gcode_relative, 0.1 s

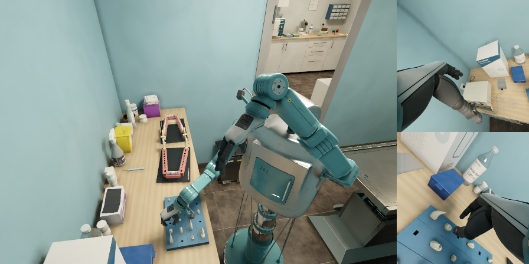R 538 -291 95, 0 0 -100, 80 -61 0, 14, tips 15 27 124, 15 68 126, 6 44 74. L 485 -5 693, 8 0 -100, -100 0 -8, 96, tips 15 12 123, 21 -106 124, 4 -106 125. Base. Camera 873 234 1108, -59 -56 -58, -69 73 -1

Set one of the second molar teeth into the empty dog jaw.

T1 G91 G1 X0.5 Y0.0 Z-0.3 A-0.1 B0.1 C0.2 S14.1
